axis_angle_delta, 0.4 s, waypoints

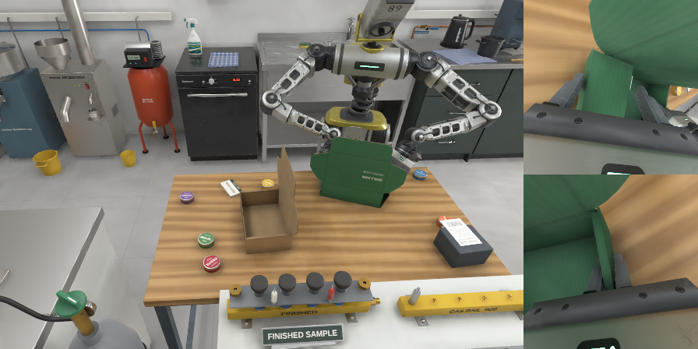R 403 -114 24, 52 -4 -85, -8 -100 -1, 13. L 422 108 96, 51 -44 -74, -7 -88 47, 84. Base. Camera 1501 -129 883, -78 -18 -61, -23 97 1

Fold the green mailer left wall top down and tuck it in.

right position: 0.1 -0.1 -1.1; rotation: -0.36 -0.88 -0.31 1.6
left position: 0.1 -0.2 -0.8; rotation: -0.95 -0.01 -0.31 1.0; gripper: 5.6
